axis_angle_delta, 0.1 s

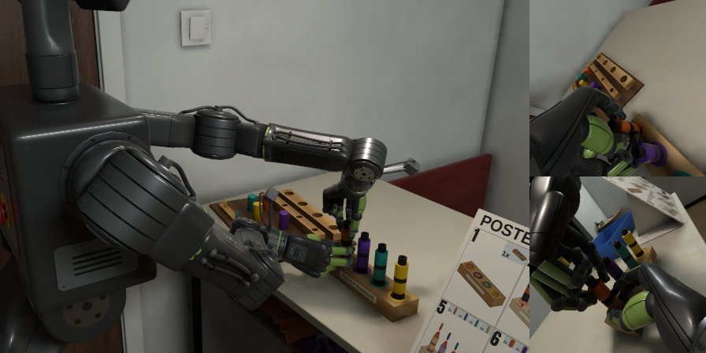R 594 18 821, 96 0 -28, 0 -100 0, 17, tips 14 30 124, 23 62 125, 5 63 125, -10 43 56, -22 42 51. L 601 16 870, 0 0 -100, -38 -93 0, 21, tips 15 -29 124, 24 -62 126, 7 -66 125, -10 -40 66, -22 -40 59. Base. Camera -164 -784 1405, 53 77 -36, 83 -56 2

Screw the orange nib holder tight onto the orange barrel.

right position: 0.1 0.0 0.0; rotation: -0.90 -0.10 0.42 0.1; gripper: 0.2; thumb: 0.3 3.0 -1.2; index: -0.2 -1.5 -0.6; middle: 0.0 -1.6 -0.8; ring: 0.0 0.0 0.0; little: 0.1 0.0 0.0
left position: 0.0 0.0 0.0; rotation: 0.08 0.14 -0.99 0.2; gripper: 0.4; thumb: 0.1 -1.0 -0.2; index: -0.1 0.5 -0.2; middle: -0.1 0.9 -0.2; ring: 0.0 0.0 -0.3; little: 0.0 0.0 -0.2
base: 0.0 0.0 0.0
